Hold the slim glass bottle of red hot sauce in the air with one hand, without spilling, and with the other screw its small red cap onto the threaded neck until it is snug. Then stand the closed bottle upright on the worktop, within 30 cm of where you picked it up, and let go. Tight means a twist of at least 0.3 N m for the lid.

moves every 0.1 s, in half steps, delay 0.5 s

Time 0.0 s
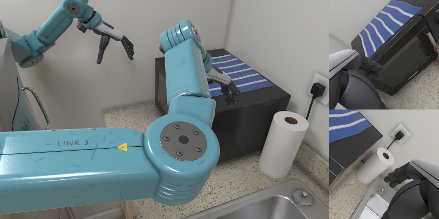C535 R530593396500600500593500536096t515488623i521606624m504606625e503558314 L456597476500600500407500464096t515512623i521394624m504394625e377593476

hold
R500502500
R500504500 L500498500
R500508500e502498499 Le505504504
R500514500e503500498 Le507508507
R500518500e503506498 Le508508509
R500520500e503512498 Le511508509
R500522500e503516498 Le512510511
R500528500e503520498 Le515512512
R500532500e503524498 Le516512513
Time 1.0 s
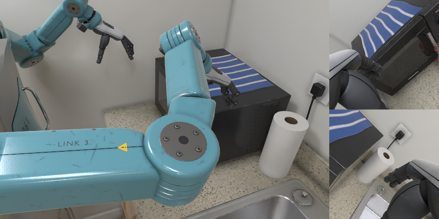C535 R530594396500600500593500536096t515488623i521606624m504606625e503558314 L456597476500600500407500464096t515512623i521394624m504394625e378594477

R500534500e504526499 L500498500e517512515
R500536500e504530499 Le519514514
R500540500e504532499 Le519514514
R500542500e504534499 Le520512515
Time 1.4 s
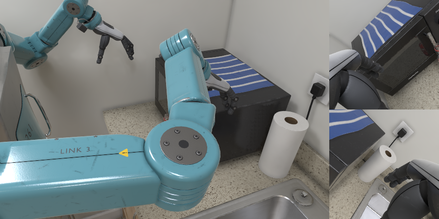C535 R530599396500600500593500536096t515488623i521606624m504606625e503561314 L456597476500600500407500464096t515512623i521394624m504394625e380596479

R500542500e504538499 Le520514515
R503544501e504538499 Le522514514
R502546499e504538499 Le522512514
R500546500e506538498 Le522512514
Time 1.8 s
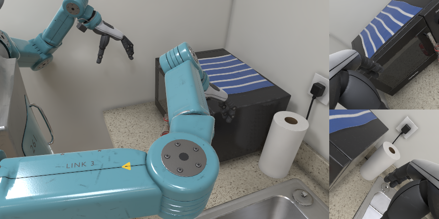C535 R530606396500600500593500536096t515488623i521606624m504606625e504566313 L456597475500600500407500464096t515512623i521394624m504394625e383598482

R500546500e507540500 Le523514513
R501544502e507542500 Le519510514
R501544502e507542500 Le510502515
R501500504e500498500
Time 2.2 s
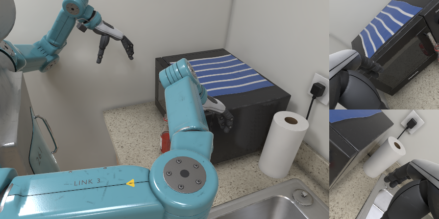C535 R530615396500600500593500536096t515488623i521606624m504606625e505574313 L456597476500600500407500464096t515512623i521394624m504394625e387601485

L498504504
hold
hold
hold
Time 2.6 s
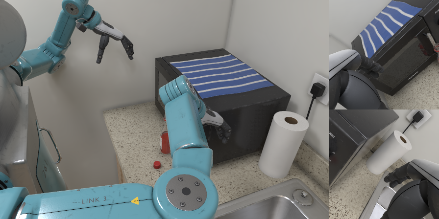C535 R530625395500600500593500536096t515488623i521606624m504606625e506583313 L456597475500600500407500464096t515512623i521394624m504394625e392604488

R497502502504500502500t500501500i500499500m500499500 L503510498500502500500t500499500i500501500m500501500e496500501
R494502499511498505500t500503501i500498501 L511518488500504500500t500497501i500502501e491498501
R492506496518496509500t500513503i500492502m500495500 L519528475500506500500t500487503i500508502m500505500e489492502
R488508493527496515500t500507501i500493501 L526540463500508500500t500493501i500507501e488490503
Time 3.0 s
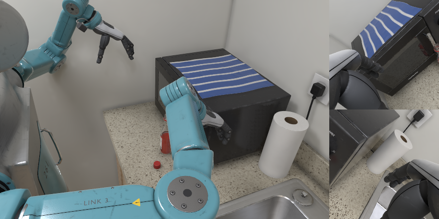C535 R531625395500600500593500536096t515488623i521606624m504606625e506582313 L456597475500600500407500464096t515512623i521394624m504394625e392604488

R498498508495500496500t500505500i500494500m500495500 L499502506500500500500t500495500i500506500m500505500
Rm500495500 Lm500505500
Rt500502500i500499500m500498500 Lt500496500i500502500m500503500
Rt500514501i500491501m500495500 L499504506t500484501i500510501m500506500
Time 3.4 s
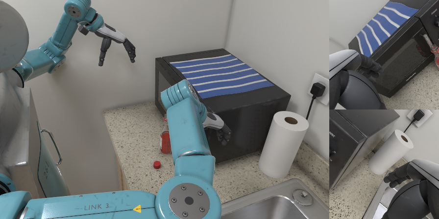C535 R530625395497600506593500537096t515490624i521604625m504605625e507583311 L458599472500600500406500466096t515510624i521396625m504395625e391604488

Rt501524500i500485501m500492500 Lt501475500i500516501m500509500
Rt501525500i499484501m500490500 L499502503t501477500i500515501m500510500
Rm500492500 L503502498
Rt500507500 L507502493
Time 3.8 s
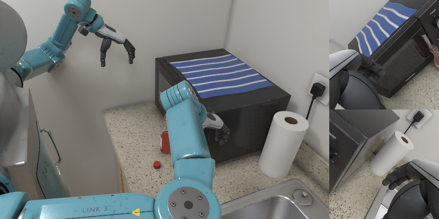C535 R530625395498600506593500538085t515498624i521596625m504599625e507584310 L458599472500600501406500466084t515502625i521404625m504402625e391603488

L508502490
hold
hold
hold
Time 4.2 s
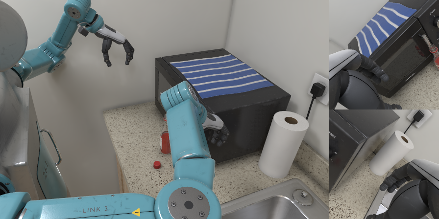C535 R530625395498600506593500538046t516523625i520580627m504589625e507584310 L458599472500600501406500466046t516477625i521420627m504412625e392603488

hold
Rt499492499i501498498m500490500 Lt499509499i500501498m500510500
Rt499486499i501504498m500495500 Lt499514499i500496498m500505500
Rt499482499i501510499m500503500 Lt499518499i500490499m500497500
